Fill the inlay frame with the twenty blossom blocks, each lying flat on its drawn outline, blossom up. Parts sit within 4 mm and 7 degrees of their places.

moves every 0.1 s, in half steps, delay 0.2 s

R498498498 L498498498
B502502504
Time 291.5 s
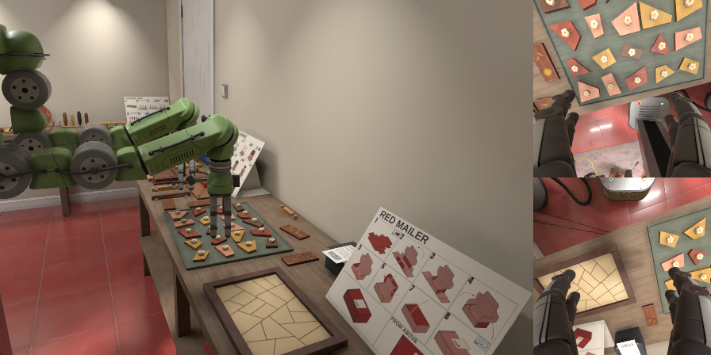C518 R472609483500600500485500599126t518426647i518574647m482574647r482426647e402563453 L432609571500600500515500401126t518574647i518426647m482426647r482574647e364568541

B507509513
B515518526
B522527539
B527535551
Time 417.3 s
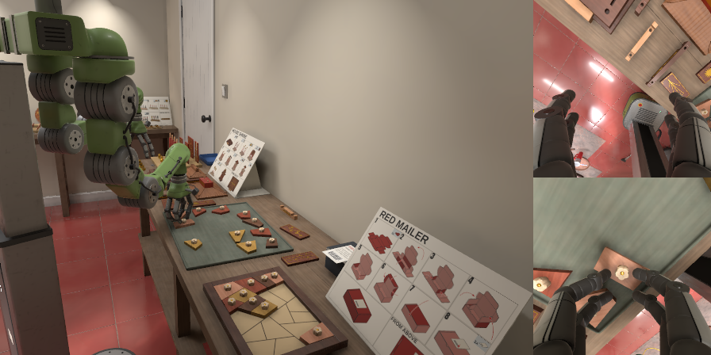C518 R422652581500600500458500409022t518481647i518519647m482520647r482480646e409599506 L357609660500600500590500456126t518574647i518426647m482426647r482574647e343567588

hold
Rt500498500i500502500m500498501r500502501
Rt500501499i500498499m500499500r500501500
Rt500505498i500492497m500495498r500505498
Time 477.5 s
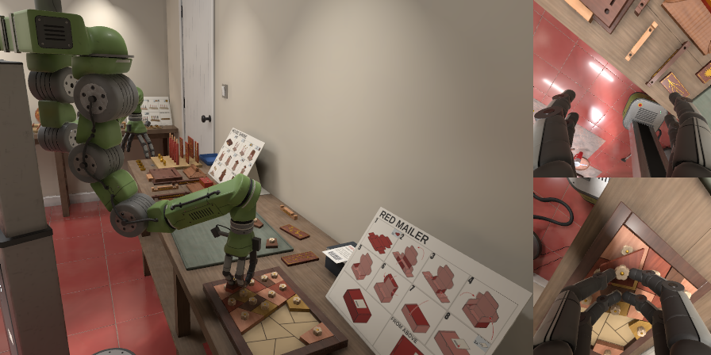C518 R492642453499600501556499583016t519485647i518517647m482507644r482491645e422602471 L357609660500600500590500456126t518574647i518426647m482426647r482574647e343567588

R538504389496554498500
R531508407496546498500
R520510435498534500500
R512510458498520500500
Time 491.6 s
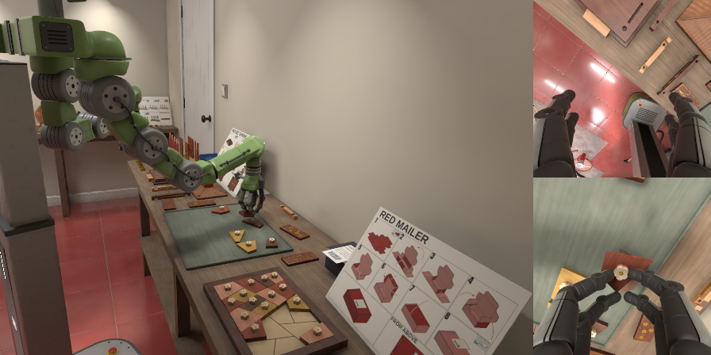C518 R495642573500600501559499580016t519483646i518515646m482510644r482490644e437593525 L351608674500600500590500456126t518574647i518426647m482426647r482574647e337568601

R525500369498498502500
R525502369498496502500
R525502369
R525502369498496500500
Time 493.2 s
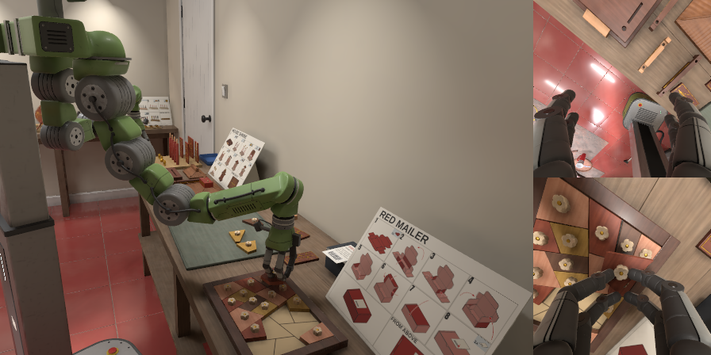C518 R518643463499600501551499586016t519483646i518515646m482510644r482490644e443597480 L351608674500600500590500456126t518574647i518426647m482426647r482574647e337568602

R517508405
R510510434
R505508460
R501504482
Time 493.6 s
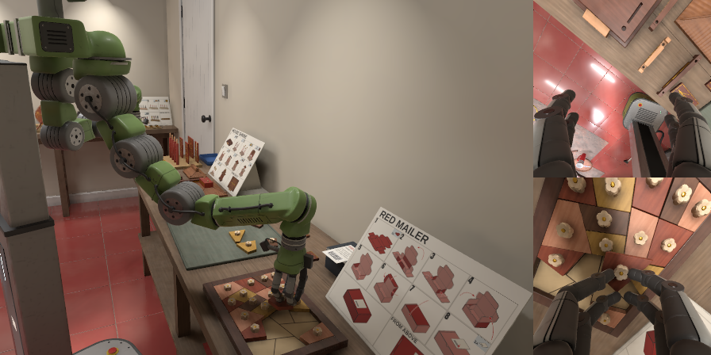C518 R521645446499600501550499587016t519483646i518515646m482510644r482490644e449591471 L351608674500600500590500456126t518574647i518426647m482426647r482574647e337568602

hold
hold
hold
hold
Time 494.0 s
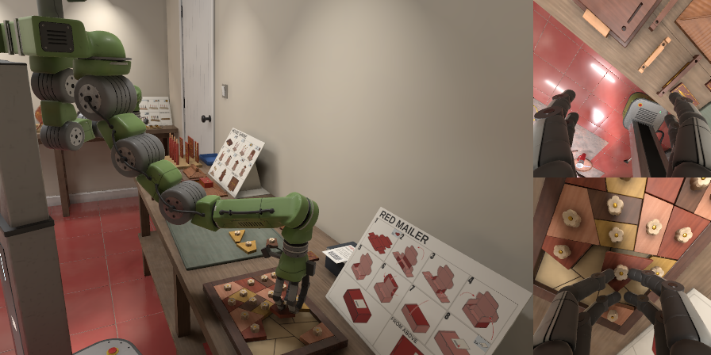C518 R522646443500600501550500587016t519483646i518515646m482510644r482490644e450591470 L351608674500600500590500456126t518574647i518426647m482426647r482574647e337568602

hold
R498500502
R498500504
hold
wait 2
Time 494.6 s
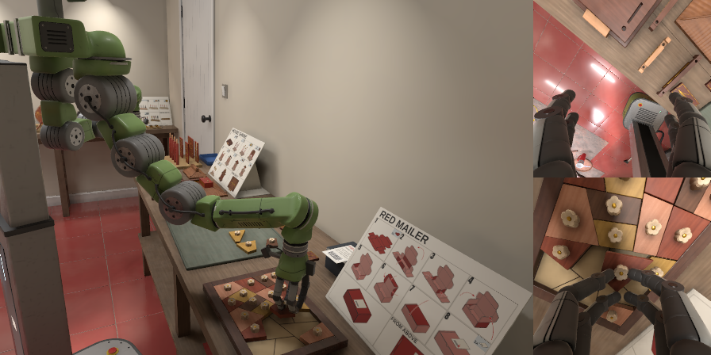C518 R522647444500600500550500587016t519483646i518515646m482510644r482490644e449591470 L351608674500600500590500456126t518574647i518426647m482426647r482574647e337568602

R498502500500498500500
R496508500
R496512500
R498514500
R498512500
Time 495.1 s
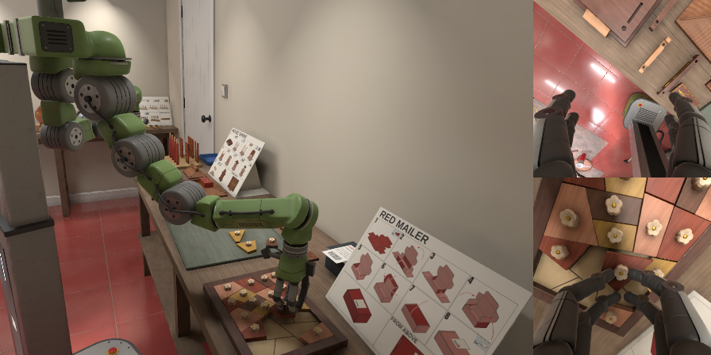C518 R521648444500600500549500587016t519483646i518515646m482510644r482490644e449591470 L351608674500600500590500456126t518574647i518426647m482426647r482574647e337568602

R498512502
R498510504
R498504504
hold
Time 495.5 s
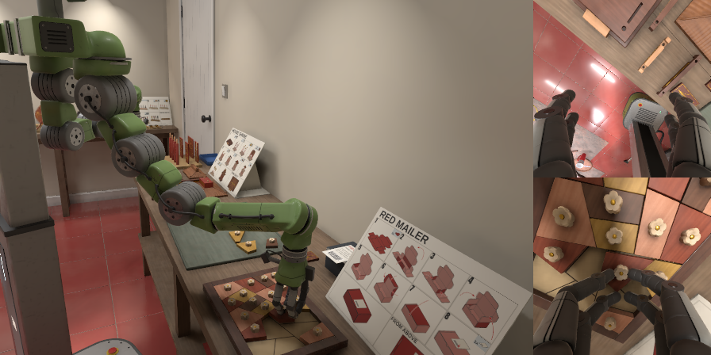C518 R521651444500600500549500587016t519483646i518515646m482510644r482490644e449592471 L351608674500600500590500456126t518574647i518426647m482426647r482574647e337568602

hold
Rt500503499i500496499
Rt500501500i500499500
Rt500499500i500501500m500501500r500499500
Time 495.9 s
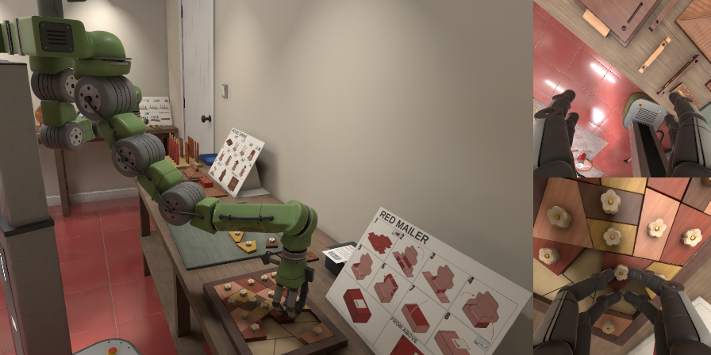C518 R521652445500600500549500587016t519483646i518515646m482510644r482490644e449592471 L351608674500600500590500456126t518574647i518426647m482426647r482574647e337568602

Ri500501500m500502500r500498500
Rt500498500i500502500m500503500r500497500
Rt500497500i500502500m500503500r500497500
Rt500497500i500503500m500503500r500497500
Ri500503500m500507501r500493501
Ri500503500m500507502r500492502
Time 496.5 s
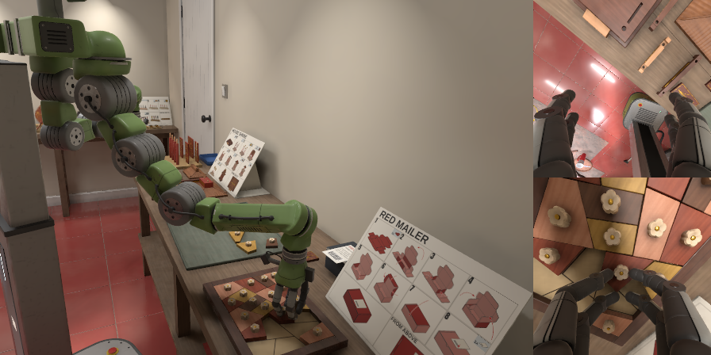C518 R521652444500600500549500587023t519479646i518519646m482513644r482487644e449592471 L351608674500600500590500456126t518574647i518426647m482426647r482574647e337568602

Rm500507502
Rr500496501
Rm500503501
Rr500498500
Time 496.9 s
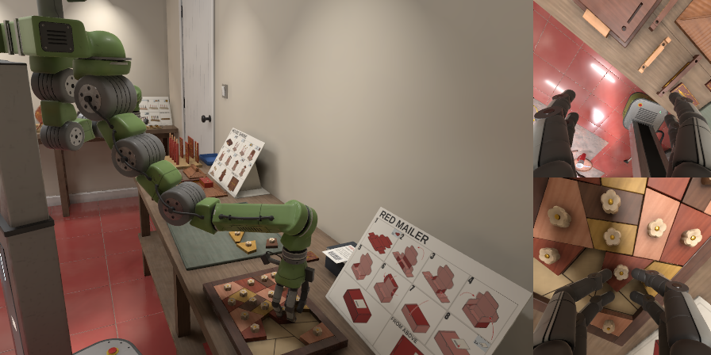C518 R521652444500600500549500587026t519479646i518521646m482521646r482479646e449592471 L351608674500600500590500456126t518574647i518426647m482426647r482574647e337568602

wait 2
R498476500
R498454504t500498500i500502500m500502500r500498500
R497452526500494500500
R496464554500486500500
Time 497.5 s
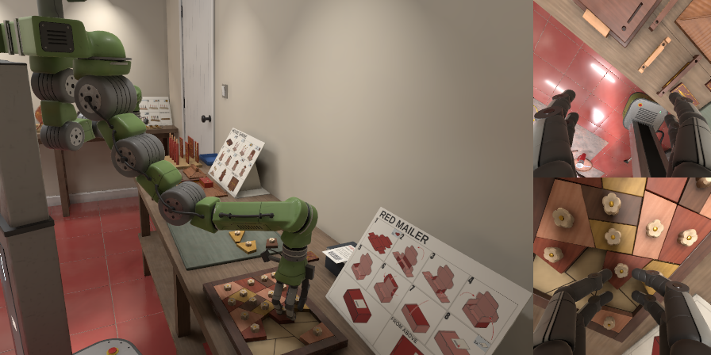C518 R521647445500600500549500587027t519478646i518522646m482522646r482478646e449591471 L351608674500600500590500456126t518574647i518426647m482426647r482574647e337568602

R495480588500478500500
R494492614500472502500
R494500624500468502500
R493500626500468500500
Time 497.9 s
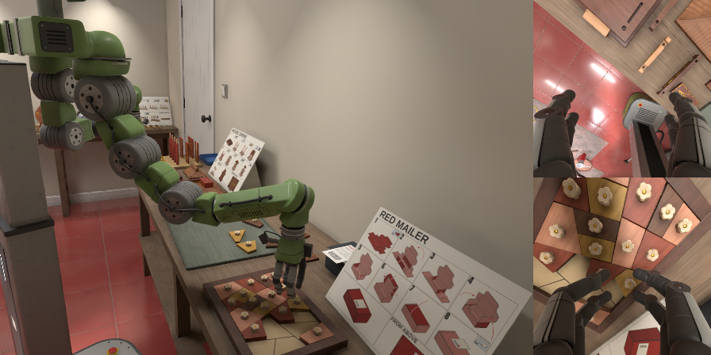C518 R521642462500600500535500594030t519477646i518523646m482523646r482476646e447594479 L351608674500600500590500456126t518574647i518426647m482426647r482574647e337568602

R492498624502468500500
R492498624502468500500
R494500622502470500500
R494498622502470500500
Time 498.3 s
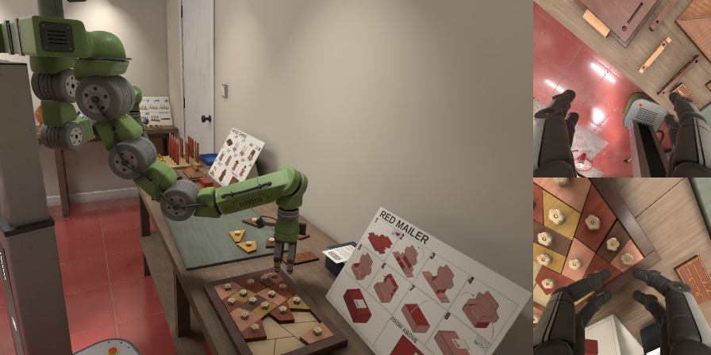C518 R519642490500600499511501599030t519477646i518523646m482523646r482476646e444596490 L351608674500600500590500456126t518574647i518426647m482426647r482574647e337568602

R494498624502468500500
R494498624502468500500
R494500624500468500500
R494504620502470500500
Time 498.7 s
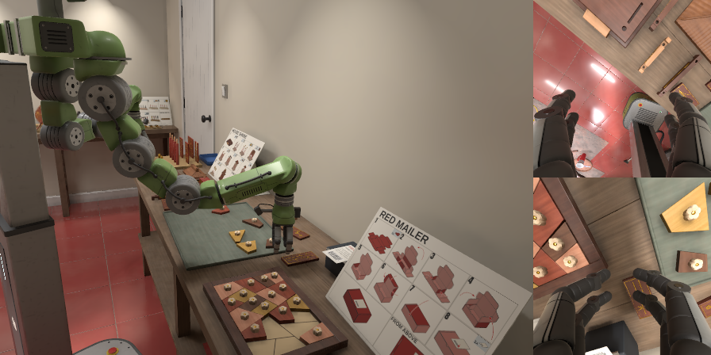C518 R518642517500600500488500599030t519477646i518523646m482523646r482476646e444595500 L351608674500600500590500456126t518574647i518426647m482426647r482574647e337568601

R494510608502474500500
R495516590502476500500
R496520562502484498500
R497518536502490498500
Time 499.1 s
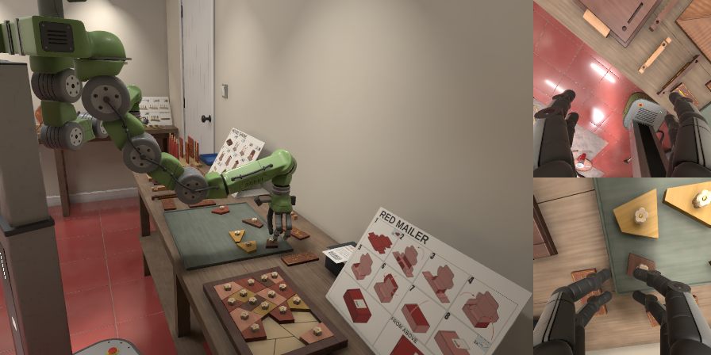C518 R517645543499600499466501594030t519477646i518523646m482523646r482476646e447592511 L351609674500600500590500456126t518574647i518426647m482426647r482574647e337568601

R497510514
hold
hold
R500498498
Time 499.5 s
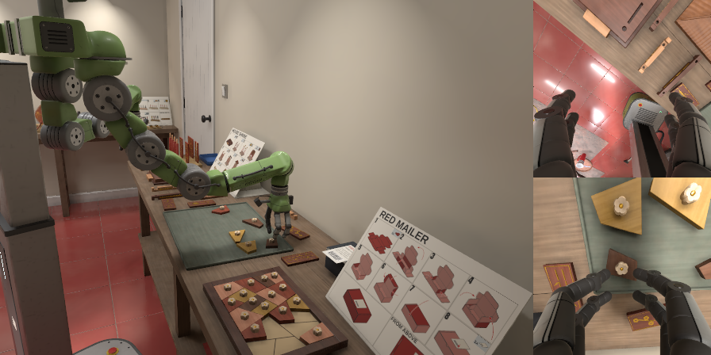C518 R516647546500600500463500593030t519477646i518523646m482523646r482476646e447591513 L351609674500600500590500456126t518574647i518426647m482426647r482574647e337568601

R500500498
R498510498
R498518498
R498520498
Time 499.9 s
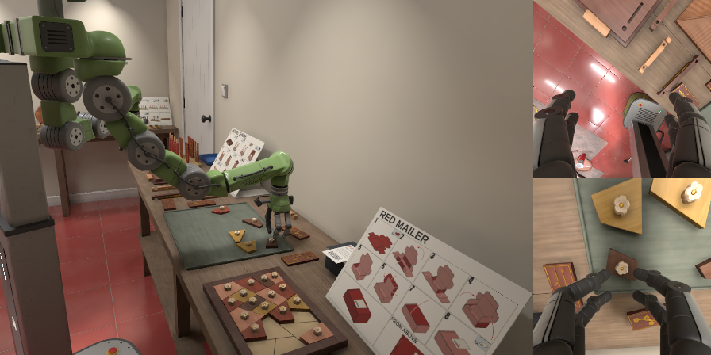C518 R516648546500600500463500593030t519477646i518523646m482523646r482476646e447592513 L351609674500600500590500456126t518574647i518426647m482426647r482574647e337568601

R500516498t500502500i500498500m500497500r500502500
R500512498t500507500i500492500m500492500r500508500
R498506498t500503500i500498500m500498500r500502500
R498502498t500503499i500493498m500494498r500506498
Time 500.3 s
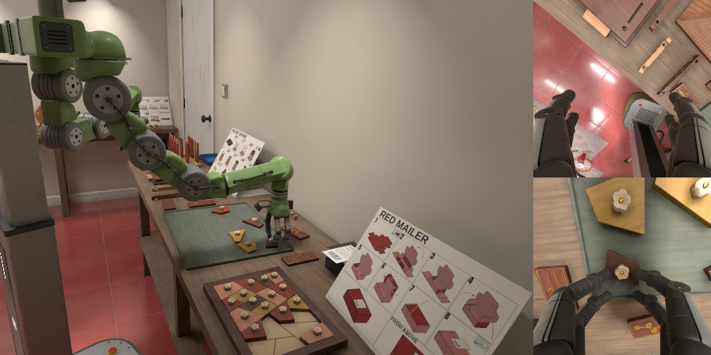C518 R517653546500600500463500593023t519481646i518520647m482519647r482480646e447592513 L351608674500600500590500456126t518574647i518426647m482426647r482574647e337568601

Rt500501500i500498500m500498500r500501500
Rt500503501i500496501m500496501r500504501
Rm500497501
Rt500498500i500496500m500496500r500504500
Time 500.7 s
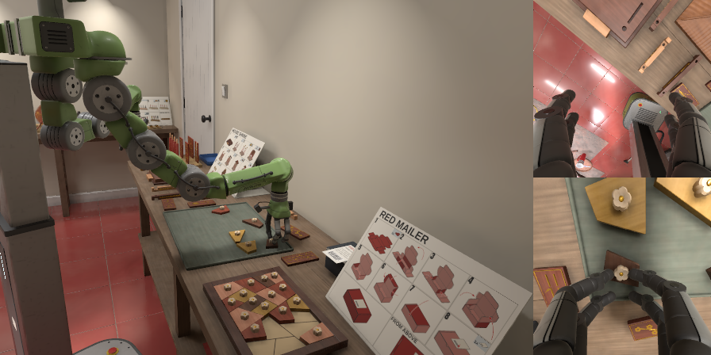C518 R517653546500600500463500593018t519482647i518517647m482516647r482483646e447592513 L351609674500600500590500456126t518574647i518426647m482426647r482574647e337568601

Rt500502499r500502499
Rt500506498i500492497m500493498r500506498
Ri500494497m500494497r500505498
R498494498i500493497r500505498
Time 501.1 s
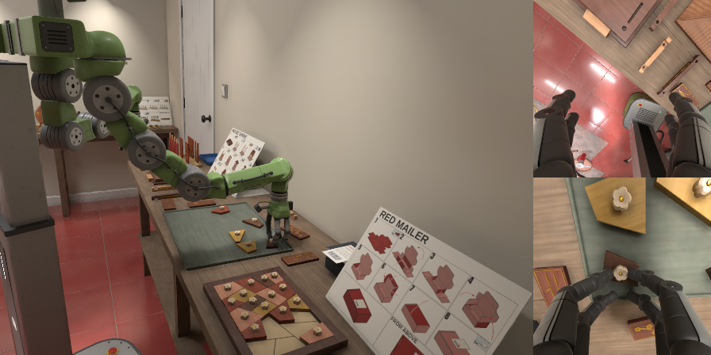C518 R517653546500600500463500593016t519483646i518515647m482511646r482487646e447592513 L351609674500600500590500456126t518574647i518426647m482426647r482574647e337568601

R498476498t500506498
R500456494500502500500m500499500
R503450472500510500500
R506458442500522500500
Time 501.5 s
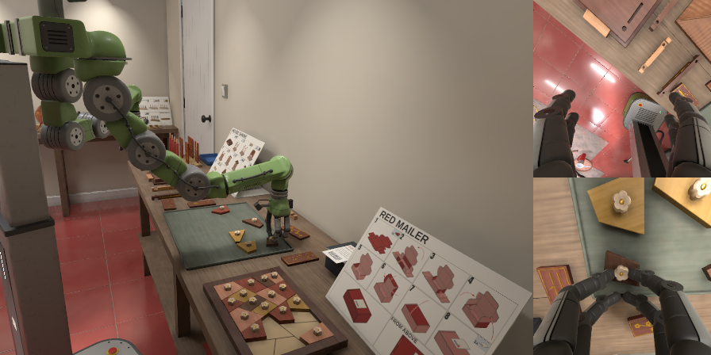C518 R517647545500600500465500594016t519483646i518516647m482508644r482491644e447592513 L351609674500600500590500456126t518574647i518426647m482426647r482574647e337568601

R511476406500538502500
R516490381500548502500
R519496371500552500500
R519498369500554500500
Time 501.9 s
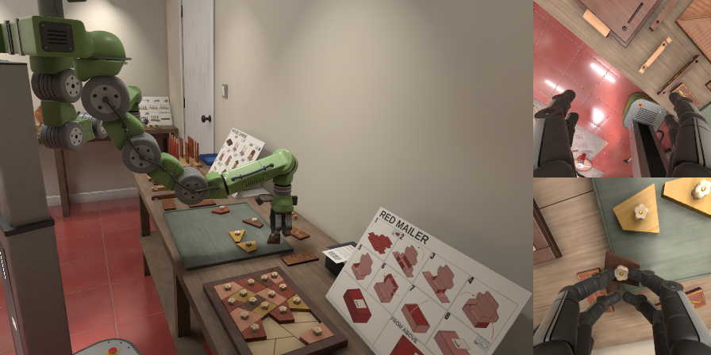C518 R519642528500600500489500599016t519484646i518516647m482507644r482491644e447593505 L351609674500600500590500456126t518574647i518426647m482426647r482574647e337568601

R517500369500554502500
R517500371498554502500
R517500373498552500500
R517498371498552500500
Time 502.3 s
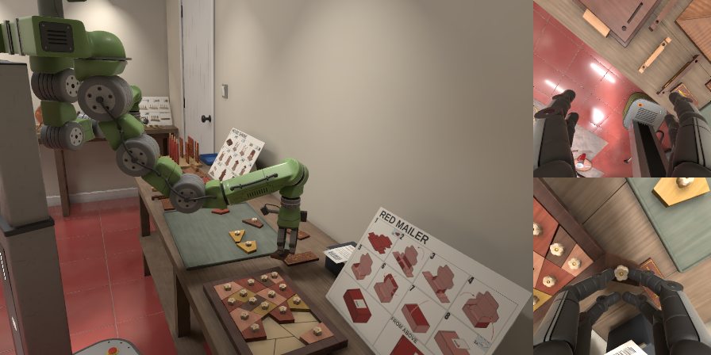C518 R524642499499600501529499596016t519484646i518516647m482507644r482491644e448594493 L351608674500600500590500456126t518574647i518426647m482426647r482574647e337568601

R519496371498552500500
R517498371498554500500
R517500371498554498500
R517502375498552498500
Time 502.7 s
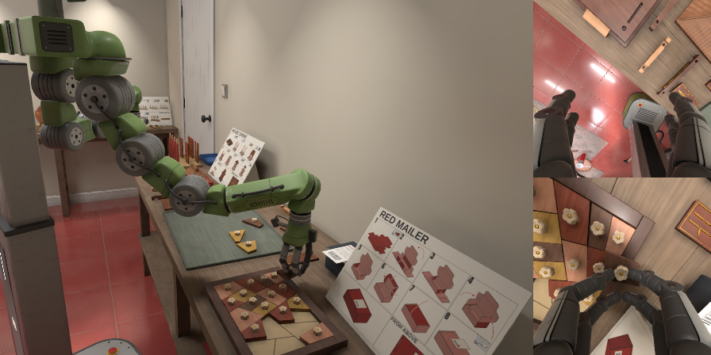C518 R528642471499600500565500576016t519484646i518516647m482507644r482491644e453590482 L351608674500600500590500456126t518574647i518426647m482426647r482574647e337568602

R514504386498546500500
R511506404498538500500
R508508434500528498500
R505508460500516498500
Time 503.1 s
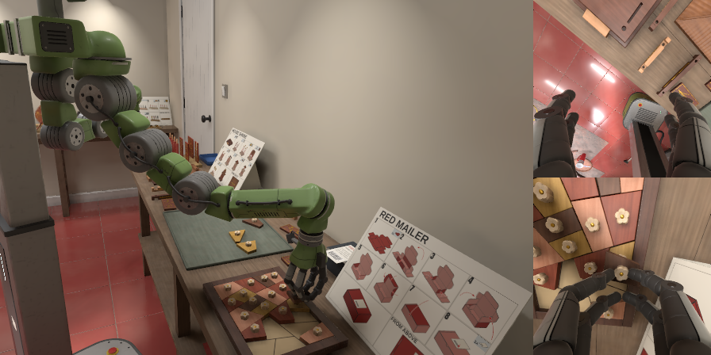C518 R532644446499600500587501550016t519484646i518516647m482507644r482491644e459582470 L351608674500600500590500456126t518574647i518426647m482426647r482574647e337568602

R501504484498506498500
R498498496498502498500
hold
hold
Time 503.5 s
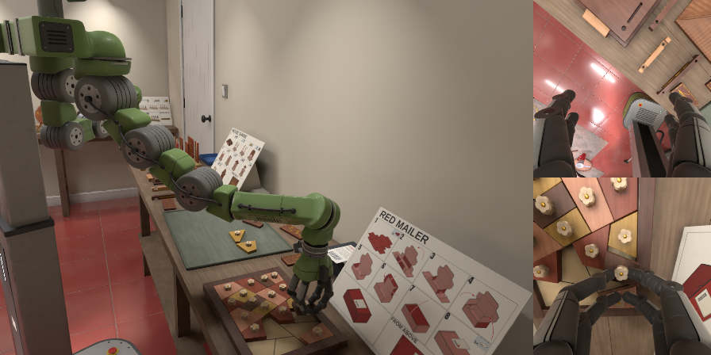C518 R533645441500600500591500542016t519484646i518516647m482507644r482491644e460580467 L351608674500600500590500456126t518574647i518426647m482426647r482574647e337568602

R498508502
R498516500500498500500
R496518500
R496516500
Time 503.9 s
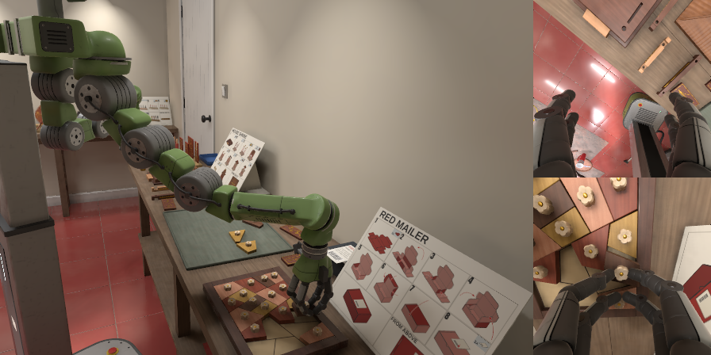C518 R533648441499600500590500543016t519484646i518516647m482507644r482491644e460580467 L351608674500600500590500456126t518574647i518426647m482426647r482574647e337568602

R496514502
R496510502
R498506502
R496504502
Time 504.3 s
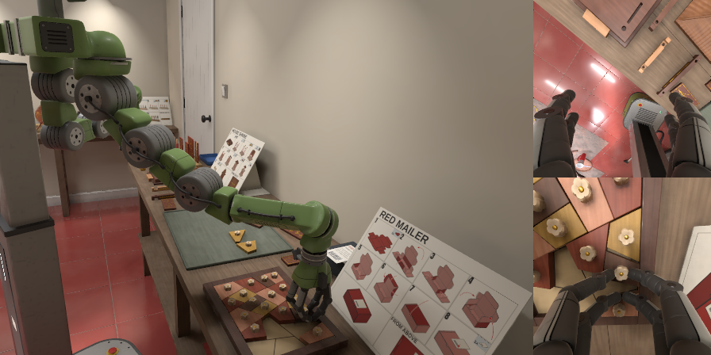C518 R532651441499600500590500543016t519484646i518516647m482507644r482491644e460580467 L351608674500600500590500456126t518574647i518426647m482426647r482574647e337568602

R496502502
hold
hold
R496500502
Rt500504499i500494498
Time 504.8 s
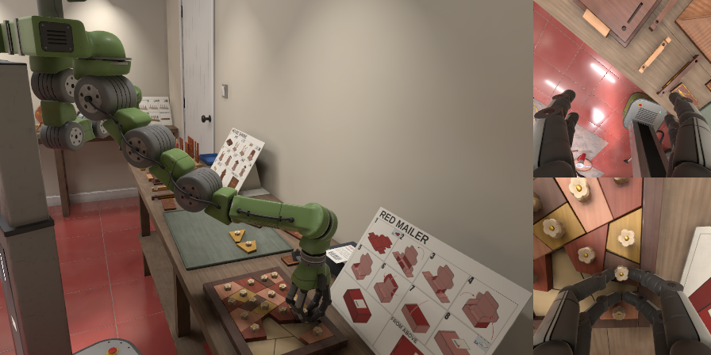C518 R532652441500600500590500543016t519484646i518516646m482507644r482491644e460580467 L351608674500600500590500456126t518574647i518426647m482426647r482574647e337568602

R496500502t500501500i500498500
Rt500499500i500501500m500501500r500499500
Rt500499500m500502500r500498500
Rt500498500i500502500m500503500r500497500
Rt500497500i500503500m500503500r500497500
Rt500495500i500506500m500507501r500494501
Rt500494500i500506500m500510502r500492502
Rt500494500i500506501m500509502r500492502
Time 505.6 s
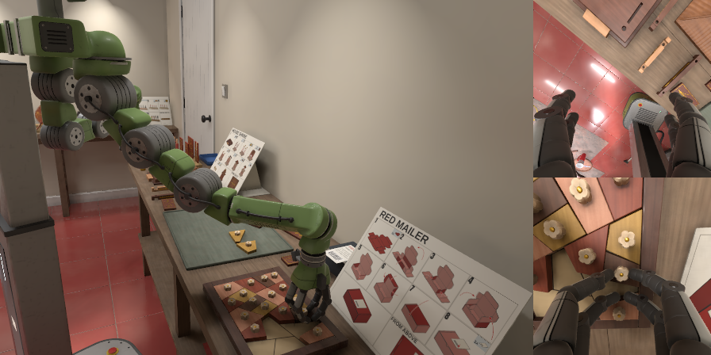C518 R532652442500600500590500543021t518481646i518518646m482511644r482487644e460581467 L351608674500600500590500456126t518574647i518426647m482426647r482574647e337568602

Ri500505501m500507502
Rt500497500m500504501r500496501
Rt500500501i500503501
Rt500502500i500498500m500498499r500502500
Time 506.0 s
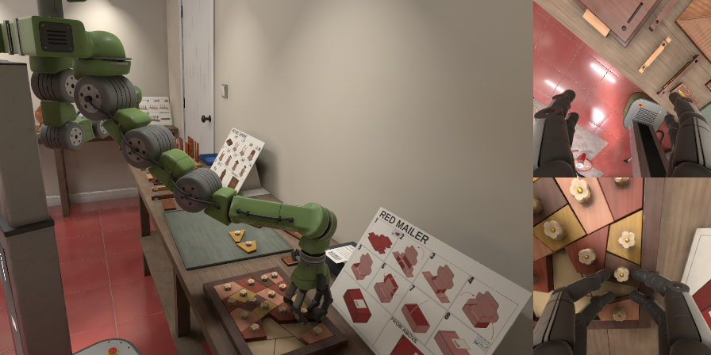C518 R532652442500600500590500543031t518475646i518522646m482520647r482480646e460581467 L351608674500600500590500456126t518574647i518426647m482426647r482574647e337568602

Rt500505499i500493498m500493498r500507498
Rt500505498
R498496500m500493499r500506499
R498474500t500501501i500504502m500506502r500494502
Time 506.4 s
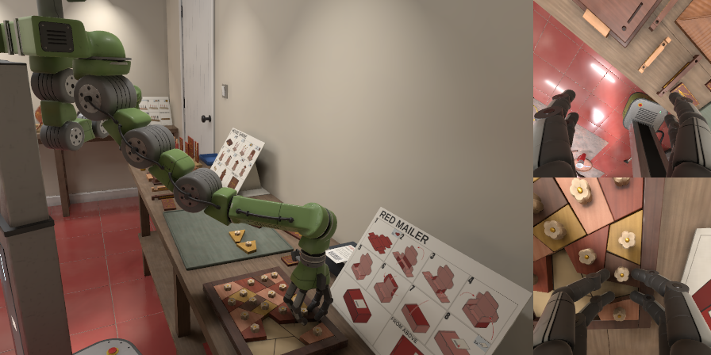C518 R532652442499600500590500543024t518478646i518518645m482516645r482484645e460581467 L351608674500600500590500456126t518574647i518426647m482426647r482574647e337568602

R496454504500496498500t500497502i500507502m500509502r500491502
R487454524500478498500t500497501
R474464551500456500500
R461480581500430502500
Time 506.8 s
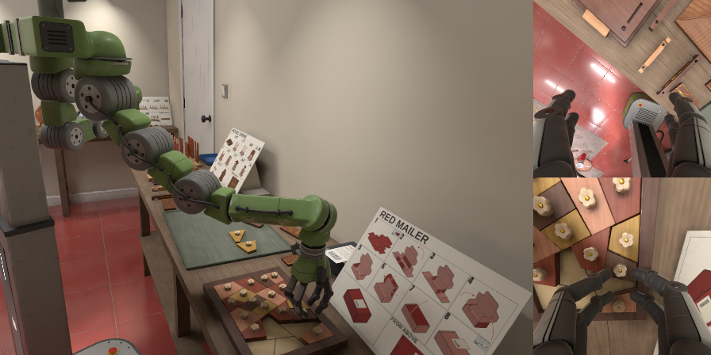C518 R531645444501600500587499549028t518477647i518522646m482522647r482478647e458584469 L351608674500600500590500456126t518574647i518426647m482426647r482574647e337568602

R450492604500408502500
R446498616500400502500e446552556
R444500618500398502500e446546554
R444500616500396502500e450536550
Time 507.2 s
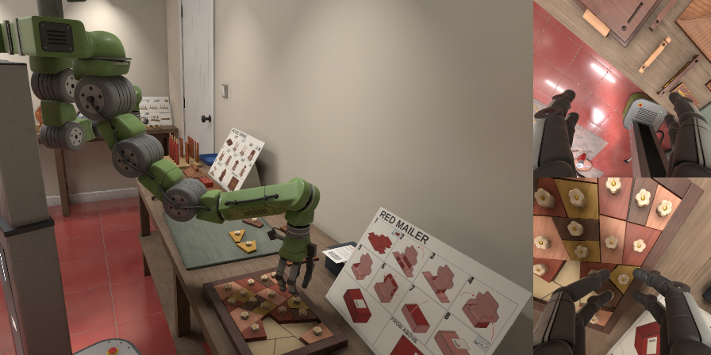C518 R522642464501600500542500591030t518476646i518523646m482523647r482476647e447594479 L351608674500600500590500456126t518574647i518426647m482426647r482574647e337568602

R446500614500396502500
R446500614502398502500
R446500616502398502500
R446500616500398502500
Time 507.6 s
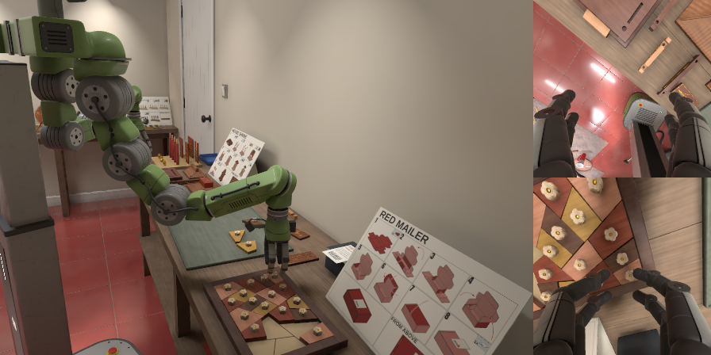C518 R510642489501600500468501595030t518477646i518523646m482523647r482476647e435601489 L351608674500600500590500456126t518574647i518426647m482426647r482574647e337568602

R446500614500398502500
R446500614502396502500
R446500614502398502500
R446500614502398502500
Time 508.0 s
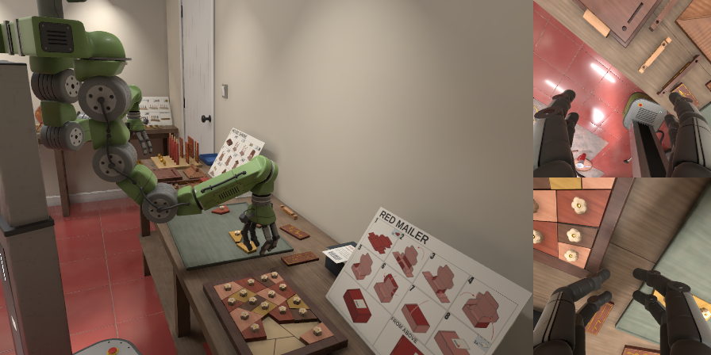C518 R497642517500600499407501536030t518477646i518523646m482523647r482476647e426602497 L351609674500600500590500456126t518574647i518426647m482426647r482574647e337568602

R446500614502398502500
R446502614502398500500
R446504612502402500500
R452512600502412500500
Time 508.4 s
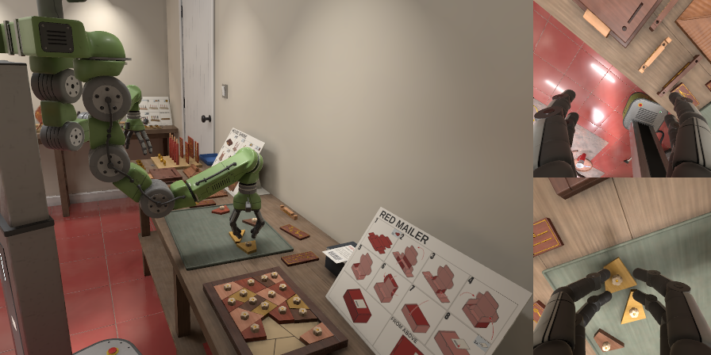C518 R486642539500600499404500470030t518476646i518523646m482523647r482476647e422601503 L351608674500600500590500456126t518574647i518426647m482426647r482574647e337568602

R461516583502424500500
R472520557502446500500
R483520535502468500500
R493510516502486500500
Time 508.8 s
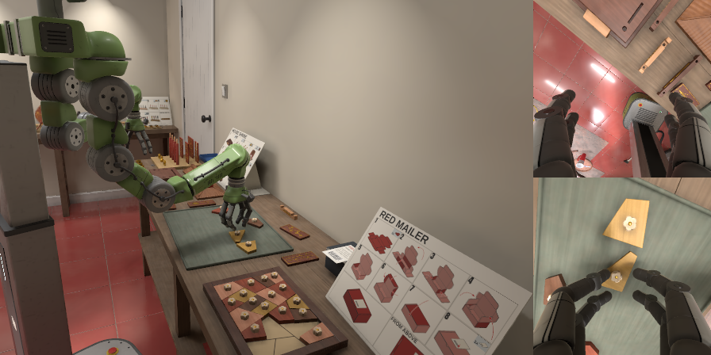C518 R477646558500600499435499424030t518476646i518523646m482523647r482476647e420601509 L351609674500600500590500456126t518574647i518426647m482426647r482574647e337568602

R498502502
hold
hold
hold
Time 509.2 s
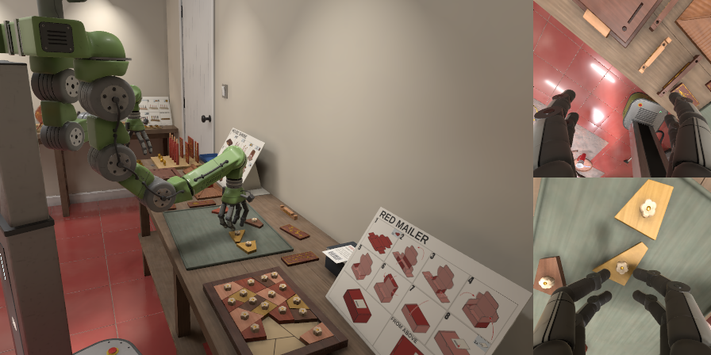C518 R476647560500600500440500420030t518476646i518523646m482523647r482476647e420601510 L351609674500600500590500456126t518574647i518426647m482426647r482574647e337568601

hold
R500500496
hold
R500500496
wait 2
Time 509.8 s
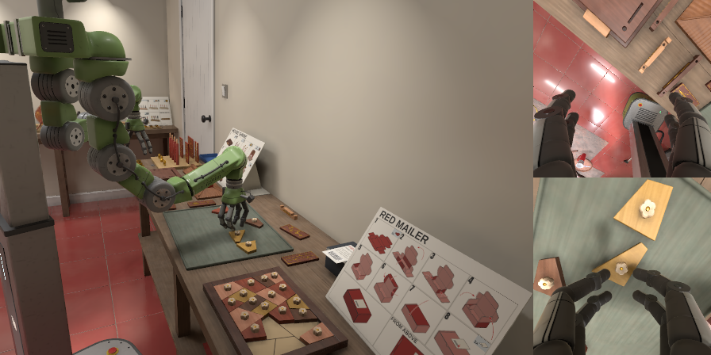C518 R477648560500600500440500420030t518476646i518523646m482523647r482476647e420601509 L351609674500600500590500456126t518574647i518426647m482426647r482574647e337568602

hold
R500508498
R500520500
R500522500
R500516498t500502500i500498500m500497500r500503500
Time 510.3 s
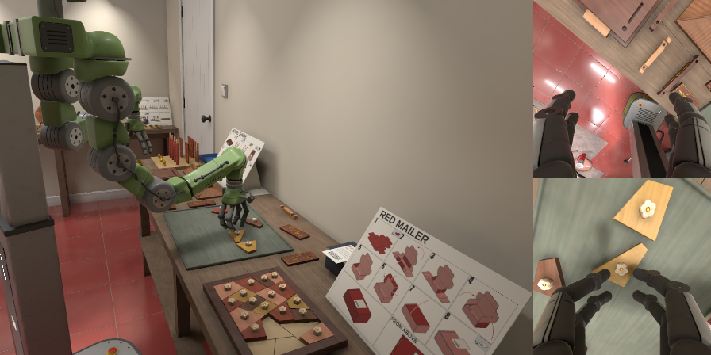C518 R477650560500600500440500420030t518476646i518523646m482523647r482476647e420602509 L351609674500600500590500456126t518574647i518426647m482426647r482574647e337568602

R500510498t500508500i500492500m500494500r500509500
R500508498t500510500i500490500r500511500
Rt500504500i500495500m500494500r500505500
Rt500499500i500499500m500494500r500504500
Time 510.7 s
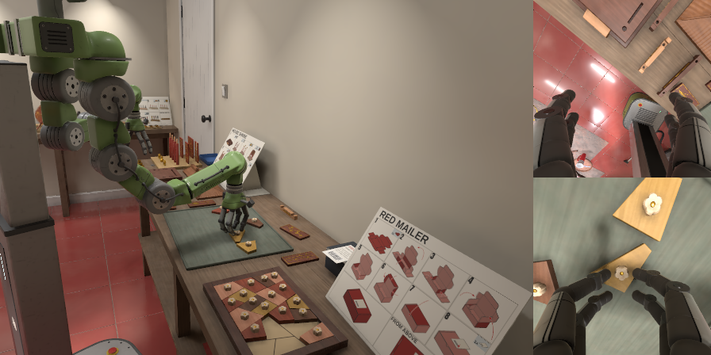C518 R477653560500600500440500420019t518483646i518518647m482519647r482483647e420602509 L351609674500600500590500456126t518574647i518426647m482426647r482574647e337568602

Rt500502499i500495498m500496498r500503498
Rt500506498i500492497m500494497r500507497
hold
hold
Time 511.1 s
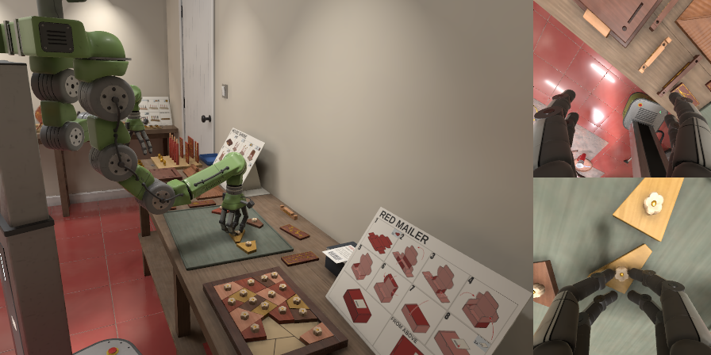C518 R477653560500600500440500420018t518482646i518517647m482514646r482487646e420602509 L351609674500600500590500456126t518574647i518426647m482426647r482574647e337568602

R500476498
R500454494500502500500
R507450474500520500500
R516458453500544502500
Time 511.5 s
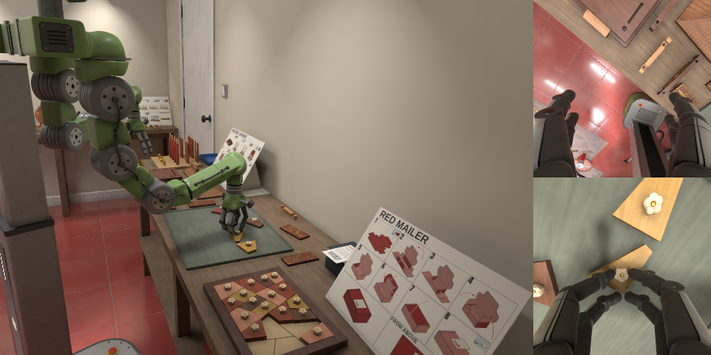C518 R477648559500600500439500421017t518483646i518516646m482510644r482492644e420601509 L351609674500600500590500456126t518574647i518426647m482426647r482574647e337568602

R529474427500570502500
R538490403500592500500
R538498395500602500500
R538500393498602500500
